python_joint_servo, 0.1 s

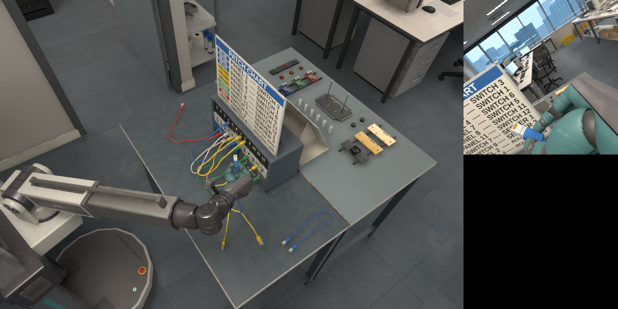R joints 67 107 287 73 -85 9, 546 -592 503, 60 74 -31, 78 -63 -1, 0, tips 18 36 123, 16 59 122, 7 32 70, -8 28 64, -17 31 56. Torso joints 704. Base. Camera 76 -991 1400, 44 40 -80, 67 -75 0
arm.servo_j([1.166, 1.872, 0.287, 1.275, -1.477, 0.150])
arm.gripper.move(0.000)
arm.move_thumb(0.018, 0.036, 0.123)
arm.move_index(0.016, 0.059, 0.122)
arm.move_middle(0.007, 0.032, 0.070)
arm.move_ring(-0.008, 0.028, 0.064)
arm.move_little(-0.017, 0.031, 0.056)
torso.move(0.704)
base.move(0.000, 0.000, 0.000)

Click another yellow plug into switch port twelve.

arm.move_thumb(0.019, 0.051, 0.117)
arm.move_index(0.018, 0.046, 0.118)
arm.move_ring(-0.008, 0.028, 0.062)
arm.move_little(-0.016, 0.031, 0.056)
